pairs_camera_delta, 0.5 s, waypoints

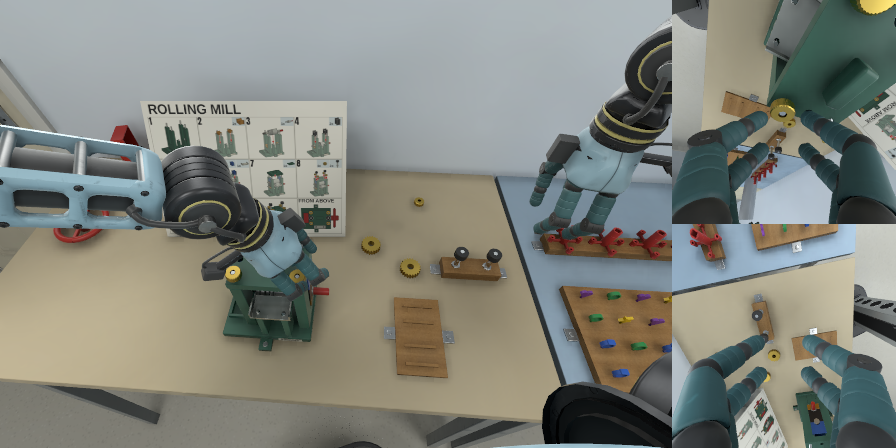R 307 -14 468, -1 62 79, -24 76 -60, 36, tips 19 -26 131, 19 26 131, -19 26 131, -19 -26 131. L -45 63 498, 38 42 82, -40 -73 56, 31, tips 19 24 131, 19 -23 131, -19 -24 131, -19 23 131. Base. Camera 1487, 0 -62 -78

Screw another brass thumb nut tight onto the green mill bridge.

R: position x=+0 y=+0 z=+0 grip=+1 thumb thumb_x=+0 thumb_y=+0 thumb_z=+0 index index_x=+0 index_y=+0 index_z=+0 middle middle_x=+0 middle_y=+0 middle_z=+0 ring ring_x=+0 ring_y=+0 ring_z=+0 | L: position x=-6 y=-1 z=+9 rotation rx=+0.5 ry=-23.5 rz=-31.2 grip=-7 thumb thumb_x=+0 thumb_y=-4 thumb_z=-1 index index_x=+0 index_y=+4 index_z=+1 middle middle_x=+0 middle_y=+5 middle_z=-1 ring ring_x=+0 ring_y=-4 ring_z=+1 | base forward=+0 left=+0 turn_left=+0.0
